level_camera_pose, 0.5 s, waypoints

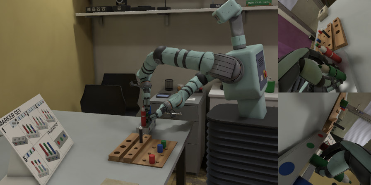R 27 544 1619, -92 34 19, -20 0 -98, 20, tips 13 22 105, 20 55 105, 5 54 106. L 24 491 1621, 0 100 0, -17 0 99, 38, tips 13 -14 105, 20 -65 105, 5 -65 106. Base. Camera 610, -1 24 97, 100 3 0
R507636655408534519480500402020t500500500i500500500m500500500 L506623655500600500483500599038t500500500i500500500m500500500 B500500500

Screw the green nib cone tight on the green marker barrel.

R507636655408534519480500402006t501515496i499494498m500493498 L506623655500600500408500538038 B500499500
